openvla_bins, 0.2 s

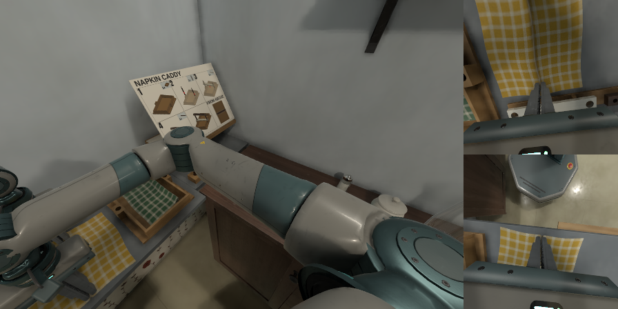R -359 340 409, 0 79 62, -61 49 -62, 3. L -525 260 510, 0 78 62, -61 49 -62, 4. Base. Camera 534, 0 -79 -62

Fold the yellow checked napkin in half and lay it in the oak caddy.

127 119 121 128 128 128 12 128 119 121 129 128 128 0 128 128 128
